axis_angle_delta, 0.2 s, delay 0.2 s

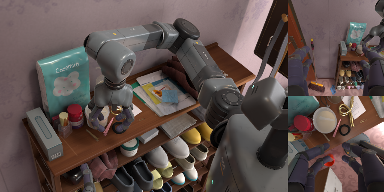R 412 -284 115, 5 -4 -100, -100 0 -5, 35, tips 22 -27 176, 22 27 176, -22 27 176, -22 -27 176. L 559 14 220, 41 -86 -30, -90 -44 5, 151, tips 22 88 176, 22 -88 176, -22 -88 176, -22 88 176. Camera 458 439 974, -14 -69 -71, -99 11 9

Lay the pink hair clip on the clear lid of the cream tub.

right position: 1.1 -0.5 -5.3; rotation: 0.50 0.43 -0.75 5.8; thumb: 0.0 0.0 0.1; index: 0.0 0.0 0.0; middle: 0.0 0.0 0.0; ring: 0.0 0.0 0.0
left position: 0.0 0.0 0.0
